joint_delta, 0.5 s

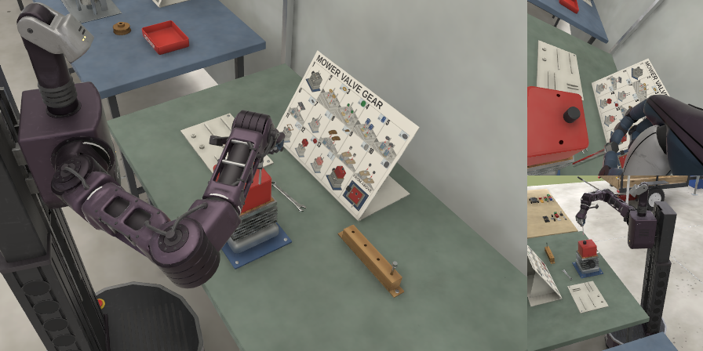R joints 113 62 -93 118 108 -60 -5, 436 -128 306, 6 1 -100, 48 88 4, 3, tips 15 27 90, 17 48 92, 5 38 53, -8 36 47, -18 35 43. Torso joints 653. Base. Camera 209 -927 1080, 20 68 -70, 96 -27 1

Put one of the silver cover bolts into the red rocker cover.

R447338575461622495319497t501508496i501492495m500500500r500500500l500500501
